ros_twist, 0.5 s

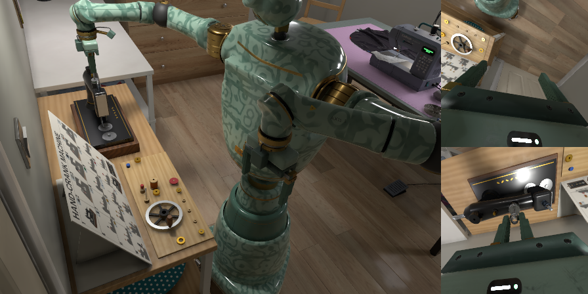R 374 -627 302, 2 0 -100, 22 97 1, 20. L 338 258 381, 0 0 -100, 0 100 0, 110. Base. Camera 802 599 940, -53 -57 -63, -77 64 7

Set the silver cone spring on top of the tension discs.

right_twist: {linear: {x: 0.000, y: 0.001, z: -0.061}, angular: {x: 0.00, y: 0.00, z: 0.00}}
right_gripper: {position: 0.018}
left_twist: {linear: {x: 0.000, y: 0.000, z: 0.000}, angular: {x: 0.00, y: 0.00, z: 0.00}}
left_gripper: {position: 0.110}
cmd_vel: {linear: {x: 0.000, y: 0.000}, angular: {z: 0.000}}
